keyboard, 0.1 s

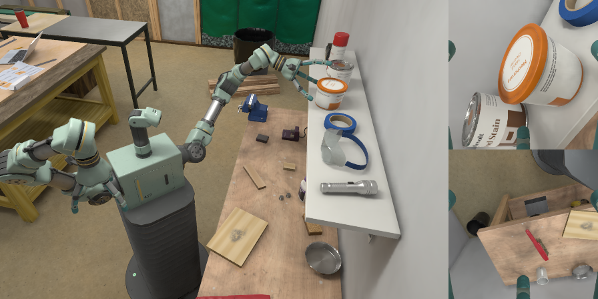R -360 703 593, 0 100 0, 84 0 54, 142, tips 0 -82 147, 71 41 147, -71 41 147. L 375 568 1079, 89 27 -36, -45 48 -75, 142, tips 0 82 147, 71 -41 147, -71 -41 147. Camera 1213, 0 65 76, 100 -1 0

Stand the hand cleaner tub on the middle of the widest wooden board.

L> d10 f2 s4
